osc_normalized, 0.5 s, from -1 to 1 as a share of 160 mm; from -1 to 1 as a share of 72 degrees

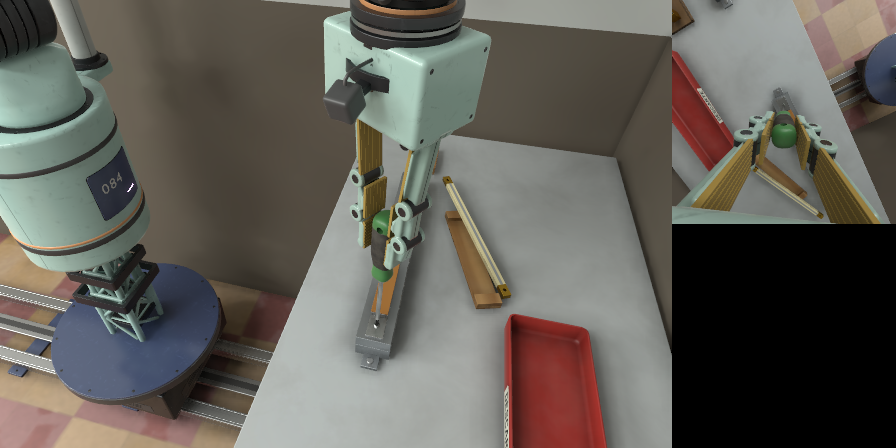R 766 -256 221, 0 0 -100, -82 58 0, 32. Camera 815 -641 600, -20 70 -68, 96 27 -1

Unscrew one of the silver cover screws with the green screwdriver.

[-0.010, -0.009, 0.000, 0.002, -0.004, 0.585, 1.00]
